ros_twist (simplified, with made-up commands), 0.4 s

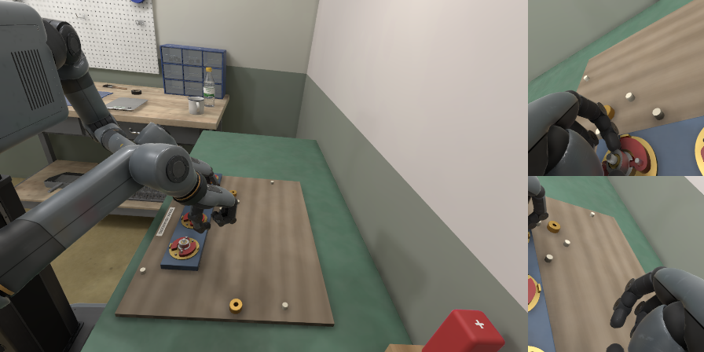R 501 -65 108, 0 0 -100, 77 64 0, 7, tips 17 30 108, 25 62 109, 6 44 75, -13 40 67. L 437 153 41, 4 2 -100, -90 -43 -5, 9, tips 17 -28 107, 25 -62 108, 6 -45 63, -14 -43 56. Base. Camera 558 -513 512, 8 86 -51, 99 -4 10

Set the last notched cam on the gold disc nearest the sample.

right_twist: {linear: {x: 0.000, y: 0.000, z: 0.000}, angular: {x: 0.00, y: 0.00, z: 0.00}}
right_gripper: {position: 0.007}
right_thumb: {thumb_x: 0.000, thumb_y: 0.000, thumb_z: 0.000}
right_index: {index_x: 0.000, index_y: 0.000, index_z: 0.000}
right_middle: {middle_x: 0.000, middle_y: 0.000, middle_z: 0.000}
right_ring: {ring_x: 0.000, ring_y: 0.000, ring_z: 0.000}
left_twist: {linear: {x: 0.000, y: 0.000, z: 0.007}, angular: {x: 0.00, y: 0.00, z: 0.00}}
left_gripper: {position: 0.012}
left_thumb: {thumb_x: -0.003, thumb_y: 0.020, thumb_z: 0.005}
left_index: {index_x: 0.001, index_y: -0.020, index_z: 0.007}
left_middle: {middle_x: 0.000, middle_y: 0.000, middle_z: 0.000}
left_ring: {ring_x: 0.000, ring_y: 0.000, ring_z: 0.000}
cmd_vel: {linear: {x: 0.000, y: 0.000}, angular: {z: 0.000}}
